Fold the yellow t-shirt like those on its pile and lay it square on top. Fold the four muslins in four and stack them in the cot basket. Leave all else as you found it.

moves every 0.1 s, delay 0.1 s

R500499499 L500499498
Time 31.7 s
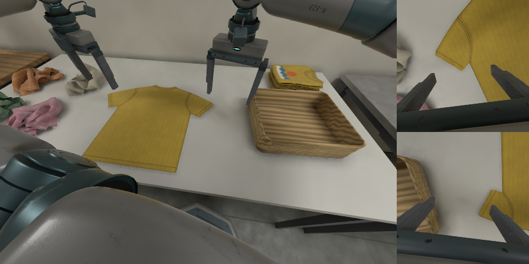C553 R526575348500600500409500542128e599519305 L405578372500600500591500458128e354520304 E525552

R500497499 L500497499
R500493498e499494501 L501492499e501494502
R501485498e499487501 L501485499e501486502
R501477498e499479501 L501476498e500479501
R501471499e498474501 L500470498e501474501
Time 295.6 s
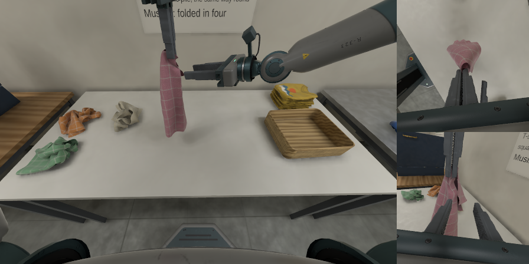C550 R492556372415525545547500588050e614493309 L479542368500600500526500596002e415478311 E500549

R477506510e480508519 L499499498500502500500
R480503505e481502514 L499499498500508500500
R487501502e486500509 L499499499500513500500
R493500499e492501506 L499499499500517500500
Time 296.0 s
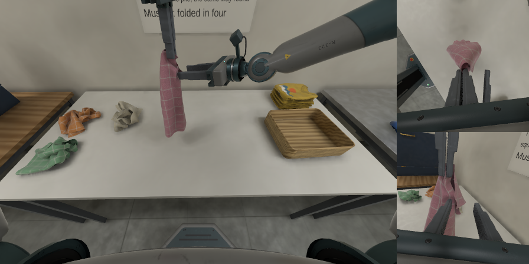C550 R485558377415525545547500588050e609497314 L479542368500600500529500596002e415478310 E500549

R496500499e495501504 L500499499500518500500
R497500498e497501503 L500499499500519500500
R497500498e497502503 L500499498500519500500
R497499498e498502503 L499499499500519500500
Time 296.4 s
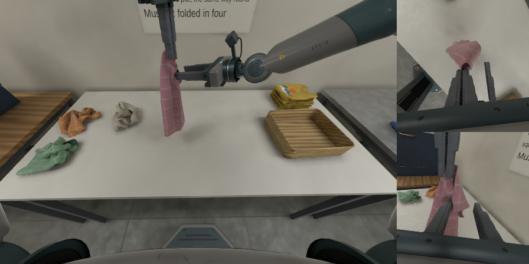C550 R483559377415525545547500588050e606496316 L479542368500600500549500587002e414480312 E500549

R497499498e498502503 L500499498500519500500
R497500498e498502503 L500499498500519500500
R498500497e498503502 L500499498500519500500
R498500497e498502502 L499499499500519500500
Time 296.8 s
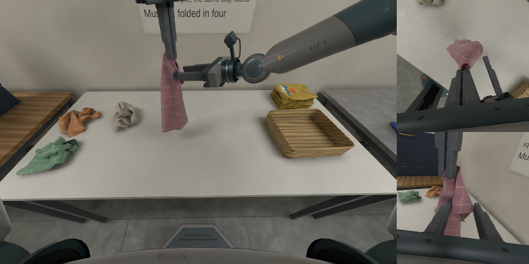C550 R482559377415525545547500588050e605496316 L479542368500600500567500574002e413482314 E500549

Re499502502 L499500499500519500500
R498499497 L500499499500519500500
R499500496 L500499498500519500500
R499500496 L500499499500517500500
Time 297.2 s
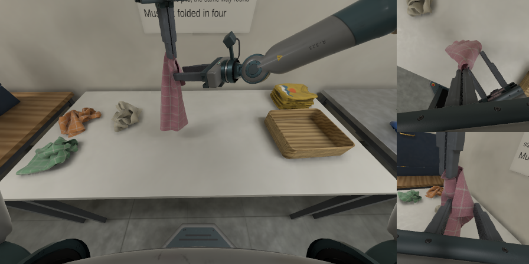C550 R482559376415525545547500588050e604495316 L479542368500600500582500557002e412484315 E500549

R499500496 L500499499500515500500
L499499499500512500500
R499499497 L500499498501510500500
L499499498501507500500
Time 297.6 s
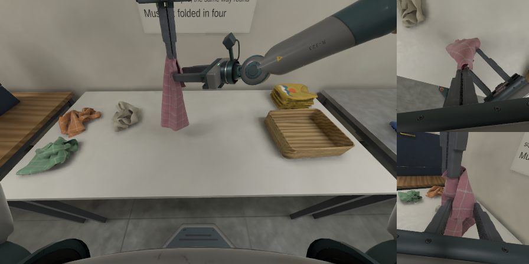C550 R482559375415525545547500588050e604495316 L479542368500600499591500540002e412486316 E500549

L500499498500505500500
R500499498
hold
L500500499
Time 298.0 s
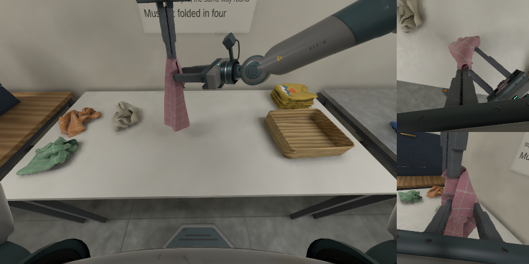C550 R482559375415525545547500588050e604494316 L479542368500600500594500534002e412486317 E500549

hold
hold
hold
hold
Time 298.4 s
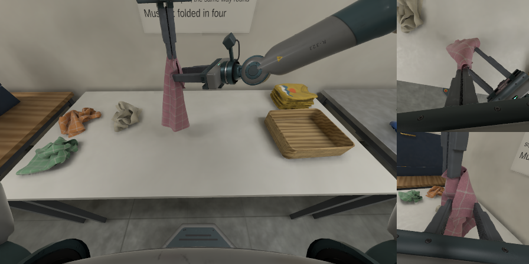C550 R482559375415525545547500588050e604494316 L479542368500600500594500534002e412486317 E500549

hold
hold
hold
hold
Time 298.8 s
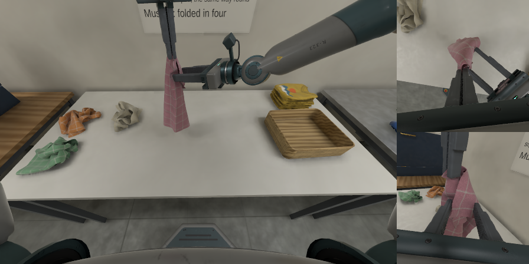C550 R482559375415525545547500588050e604494316 L479542368500600500594500534002e412486317 E500549

hold
hold
hold
hold
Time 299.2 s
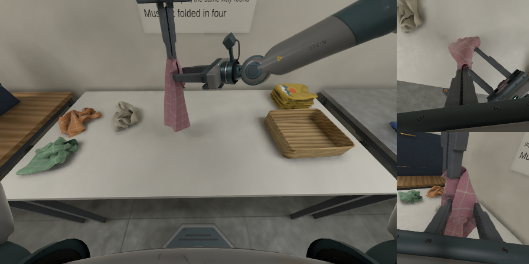C550 R482559375415525545547500588050e604494316 L479542368500600500594500534002e412486317 E500549

hold
hold
hold
hold
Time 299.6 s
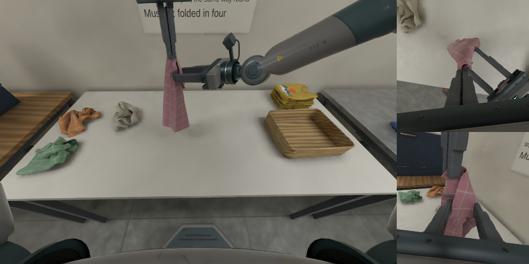C550 R482559375415525545547500588050e604494316 L479542368500600500594500534002e412486317 E500549

hold
R501500500
R502501503501500500505
R504502506
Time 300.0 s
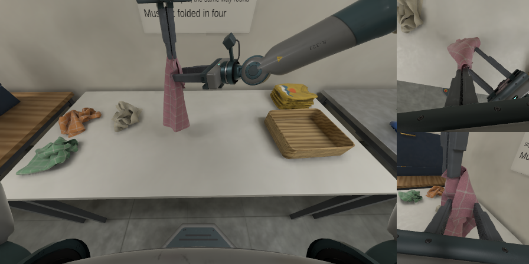C550 R482559375415525545547500588050e604495316 L479542368500600500594500534002e412486317 E500549

R506503508
R507504508
R508504508
R508503507
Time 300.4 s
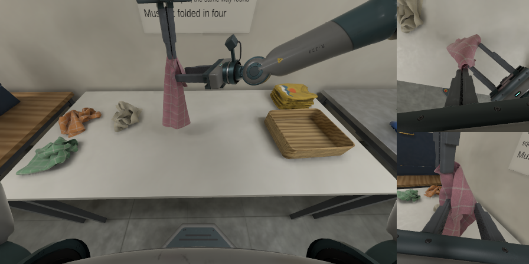C550 R484561378415525546547500588055e606498317 L479542368500600500594500534002e411486317 E500549

R508503506
R507502505
R505502503
hold
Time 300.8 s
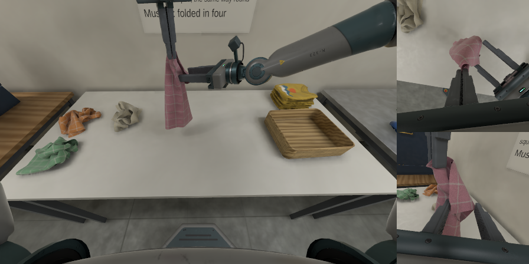C550 R487562381415525546547500588055e610502317 L479542368500600500594500534002e411486317 E500549

hold
hold
hold
hold
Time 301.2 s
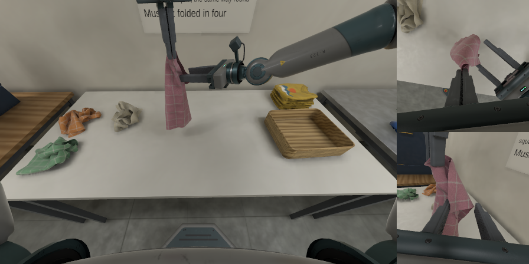C550 R487562381415525546547500588055e611503317 L479542368500600500594500534002e411486317 E500549

hold
hold
hold
hold
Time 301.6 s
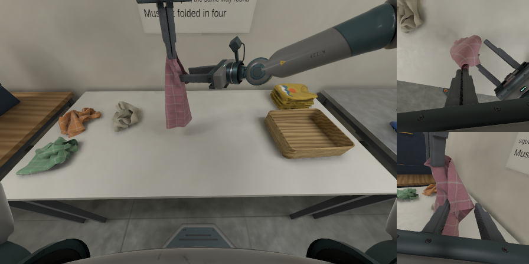C550 R487562381415525546547500588055e611503317 L479542368500600500594500534002e411486317 E500549

hold
hold
hold
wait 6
R500499499500500500503
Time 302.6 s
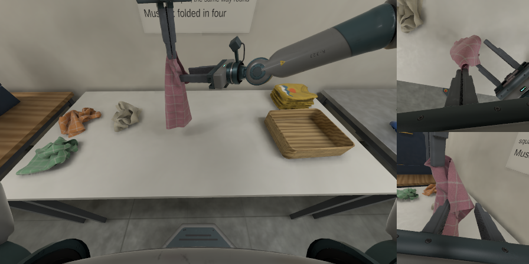C550 R487562381415525546547500588055e611503317 L479542368500600500594500534002e411486317 E500549

L499499499501503500500
R500499500 L500499499501507500500
R500499501 L500499499500510500500
R501500501500500499503 L500499498500511500500
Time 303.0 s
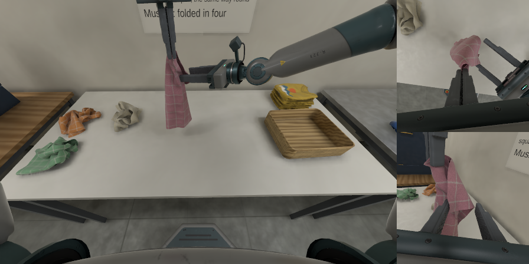C550 R487562381415525546547500588058e611503317 L479542368500600500596500530002e411487317 E500549

R501500501 L500499499500512500500e502503503
R501500501 L499499499500513500500
R500499501500500500500 L499499498500513500500
R501500501500500500504 L499499498500513500500
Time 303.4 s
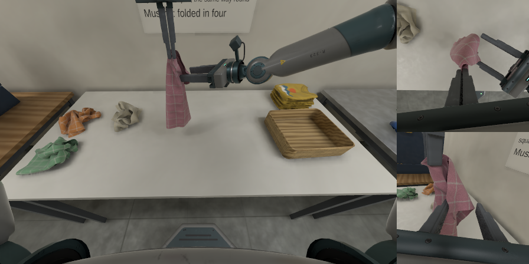C550 R488563382415526546547499588061e611503317 L479542368500600500599500515002e411487317 E500549

R501500501 L500499499500513500500
R501500501 L500499499500514500500
L500499499500514500500
R501499500 L499499498500513500500
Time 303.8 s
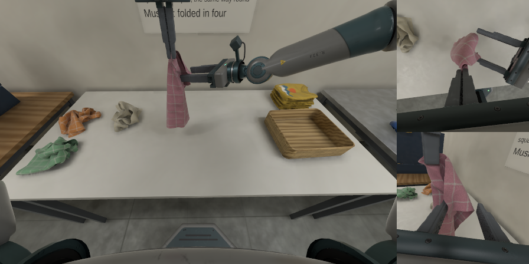C550 R488563383415526545547500588065e612504317 L479542368500600500600500502002e411489318 E500549

L499499498500513500500
R501499500 L500499498500513500500
R501499500 L500499499500514500500e502503503
L500499499500514500500
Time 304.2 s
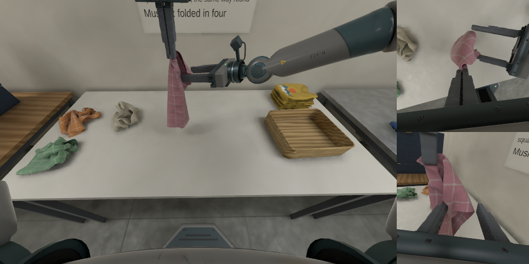C550 R489563383415526546547500588065e612505317 L479542368500600500599500484002e410490319 E500549

R501499499 L499499499500513500500
R501499499 L499499498500514500500
R501499499 L499499498500516500500
R502499500 L500499499500519500500
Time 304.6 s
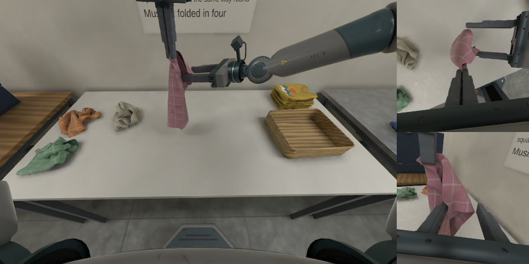C550 R489563384415526545547500588065e613505317 L479542368500600500595500468002e410491320 E500549

L500500499500516500500
L500499499500512500500
L499499498501507500500
R500499498 L499499498
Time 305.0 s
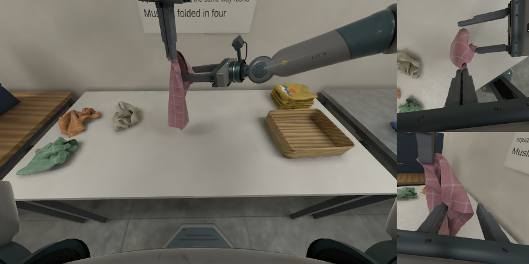C550 R490563384415526545547500588065e614506317 L479542368500600500587500451002e410493321 E500549

hold
hold
hold
hold
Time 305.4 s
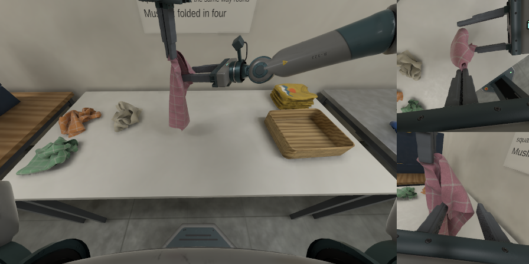C550 R490563384415526546547500588065e614506317 L479542368500600500586500450002e410493321 E500549

hold
hold
hold
hold
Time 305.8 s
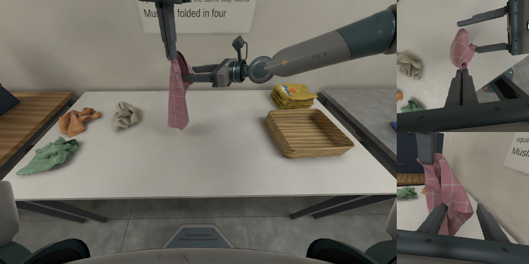C550 R490563384415526546547500588065e614506317 L479542368500600500586500450002e410493321 E500549

hold
hold
hold
hold
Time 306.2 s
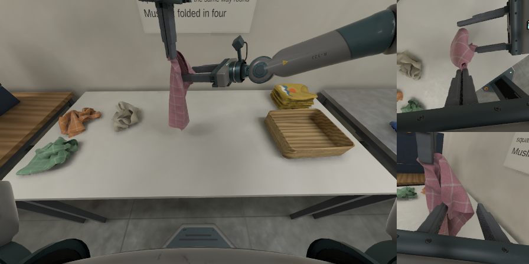C550 R490563384415526546547500588065e614506317 L479542368500600500586500450002e410493321 E500549

R498501498
R497503497500500500496
R496507496
R496509496
R496511496
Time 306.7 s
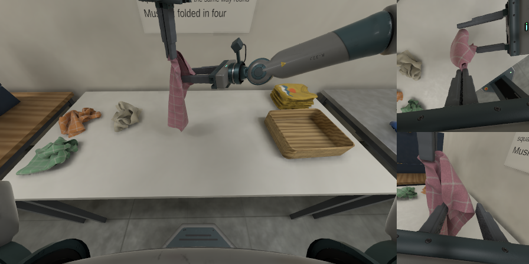C550 R489565383415526545547500588061e613506318 L479542368500600500586500450002e410493321 E500549

R496511496
R496510497
R497508497
hold
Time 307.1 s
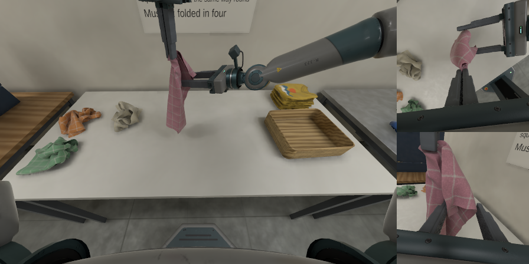C550 R488569383415526545547500588061e611507319 L479542368500600500586500450002e410493321 E500549

R499501498
hold
hold
hold
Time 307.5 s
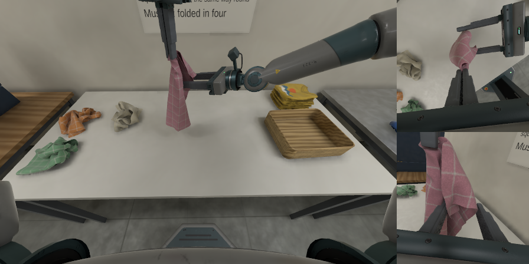C550 R488569383415526545547500588061e611508320 L479542368500600500586500450002e410493321 E500549

hold
hold
hold
hold
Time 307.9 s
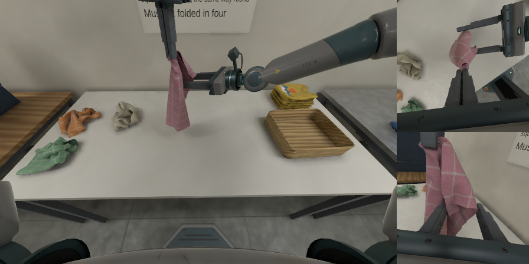C550 R488569382415526545547500588061e611508320 L479542368500600500586500450002e410493321 E500549

hold
hold
hold
hold
hold
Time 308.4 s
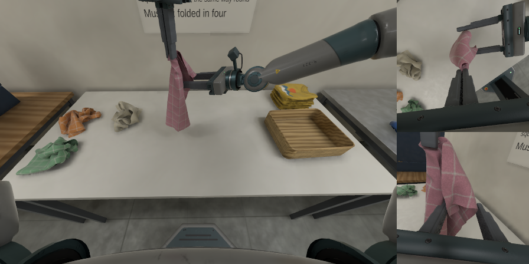C550 R488569383415526545547500588061e611508320 L479542368500600500586500450002e410493321 E500549

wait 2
R501499498500501500497
R503498496500502500500
R506497494500504500500
R508495492500505500495
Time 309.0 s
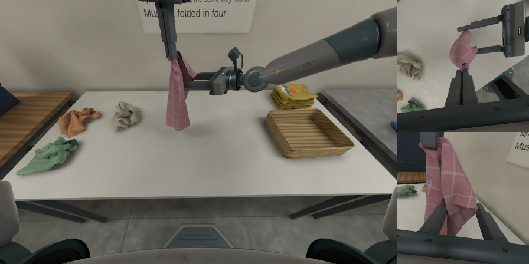C550 R488569382415526546547500588061e611507320 L479542368500600500586500450002e410493321 E500549

R509494492500506500500e497486493
R509493492500507500504e497487493
R507493493500507500500e495487494
R504492493500508500490e491486496
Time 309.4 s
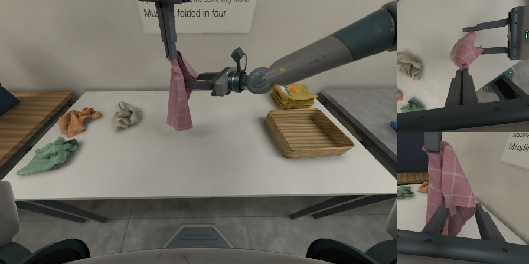C550 R491568380418526552553500585055e610501317 L479542368500600500586500450002e410493321 E500549

R501491494500509500500
R500490494500510500492
R500489495500510500500e481480496
R499488495500509500497e484484497
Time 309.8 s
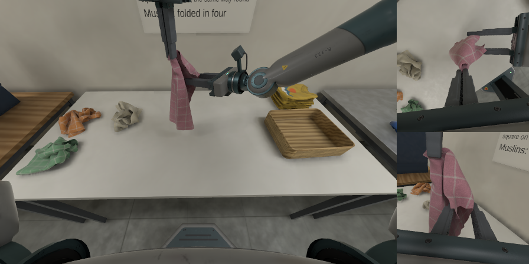C550 R492565378423525559561500580037e605494315 L479542368500600500586500450002e410493321 E500549

R499490496500507500500e490491498
R499493498501505500500e494496501
Re497500502
R500498499
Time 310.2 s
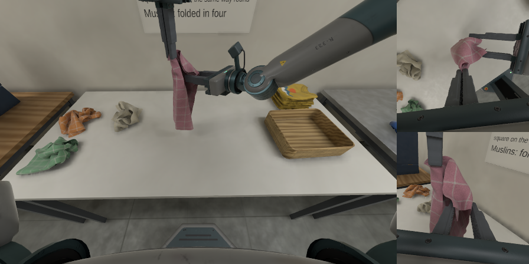C550 R492562377430525566569500573034e602489314 L479542368500600500586500450002e410493321 E500549

L500499499
R500499498500500500503
hold
R500499499500500500497
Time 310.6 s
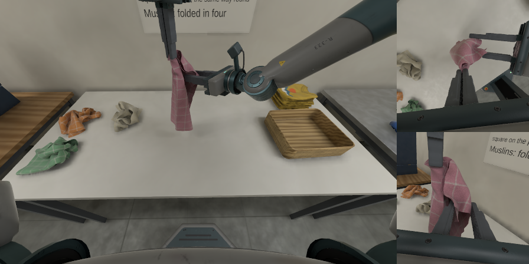C550 R492562377430525567569500572037e601489314 L479542368500600500586500450002e410493321 E500549

R500499499
hold
hold
hold
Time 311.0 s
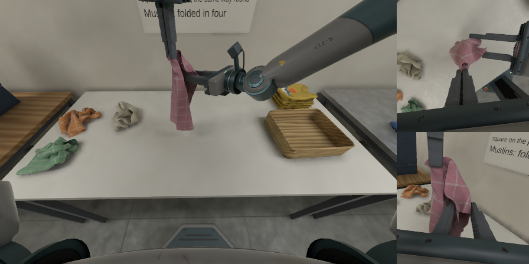C550 R492562377430525567569500572034e601489314 L479542368500600500586500450002e410493321 E500549

hold
R500499499500500499503
hold
hold
R499499499500500500497
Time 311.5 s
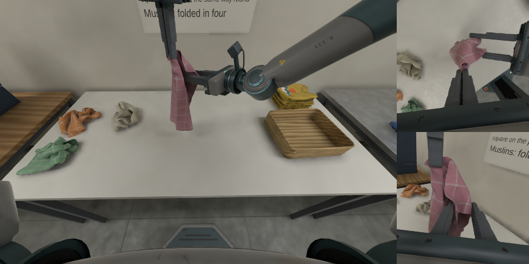C550 R492562377430526567569499572037e601489313 L479542368500600500586500450002e410493321 E500549

hold
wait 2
R500499498
hold
R501499499500500500508e504506502
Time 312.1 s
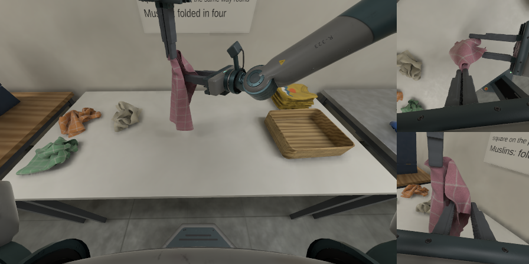C550 R492562377430526567569500572034e601489313 L479542368500600500586500450002e410493321 E500549

R502498500e508508502
R505498500500500500511e513511501
R509498500e517512500
R511498499e519513499
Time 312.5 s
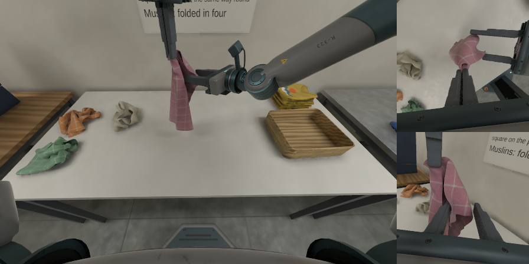C550 R493561378431526567569500572050e603490313 L479542368500600500586500450002e410493321 E500549

R512499499e520513498
R512499498e519514498
R512499498e519514497
R512499497e519514497
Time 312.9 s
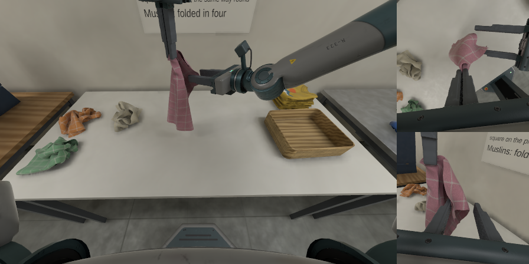C550 R497561378431526567570500572050e609494312 L479542368500600500586500450002e410493321 E500549

R512500497e518514497
R510500497e516514497
R508500497e513513498
R504500497e509511500
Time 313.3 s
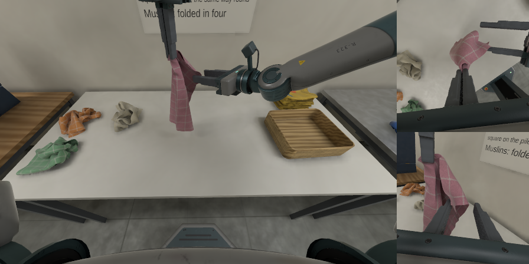C550 R501562377431526567569500572050e616498311 L479542368500600500586500450002e410493321 E500549

hold
hold
hold
hold
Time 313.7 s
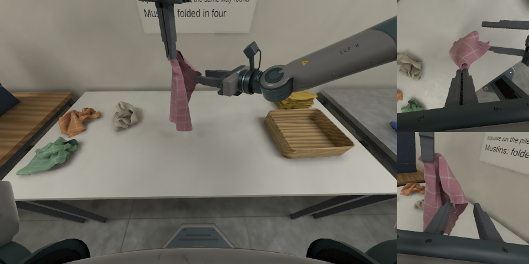C550 R502562377430526567569500572050e618500310 L479542368500600500586500450002e410493321 E500549

R500499499
hold
hold
hold
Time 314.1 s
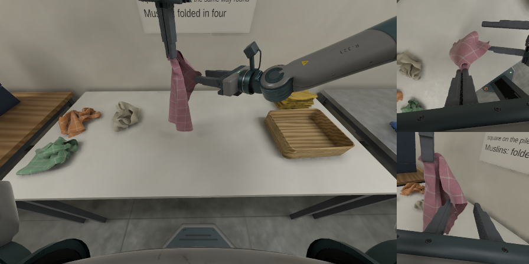C550 R502562377430526567569500572050e618500310 L479542368500600500586500450002e410493321 E500549

hold
hold
hold
hold
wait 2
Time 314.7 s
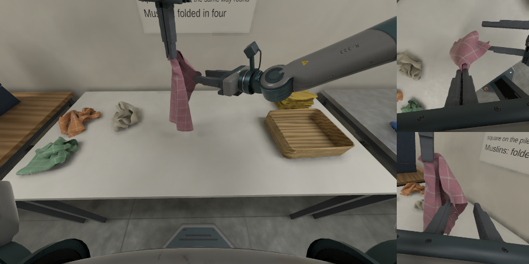C550 R502562377430526567569500572050e619500310 L479542368500600500586500450002e410493321 E500549

hold
hold
hold
hold
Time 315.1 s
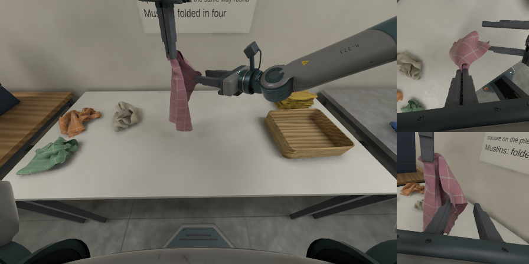C550 R502562377430526567569500572050e619500310 L479542368500600500586500450002e410493321 E500549

hold
R498498498498502498495
R498497497496504496487e486481497
R496496496493507494500e476470495
R495496494491508492493e471464492
R495495494490509491500e465458489
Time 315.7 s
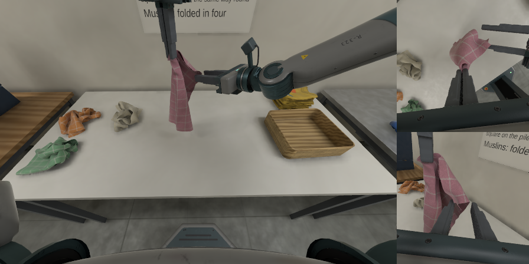C550 R502561376433529568571500570037e615495309 L479542368500600500586500450002e410493321 E500549

R495495494489509491496e463458486
R496496495491508492500e466465487
R497497495493507494493e472474490
R498498496496504496500e483486495
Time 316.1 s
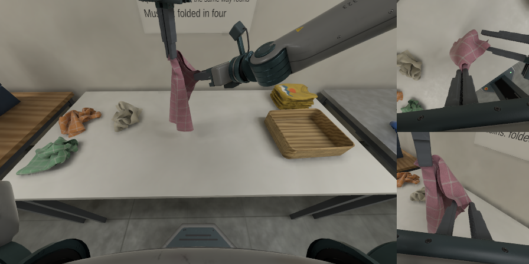C550 R500560375444544570578501562026e603481305 L479542368500600500586500450002e410493321 E500549

R497498496498502498490e493496501
R497499496499501499490e497501503
R497499496500500500497e498502504
R497499497e498502503
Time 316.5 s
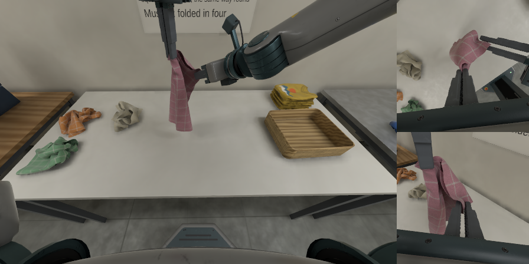C550 R499560374449550570581500559009e599477303 L479542368500600500586500450002e410493321 E500549

R497499497e498501503
R497499497e498501502
R498499497e498501502
Re499502502
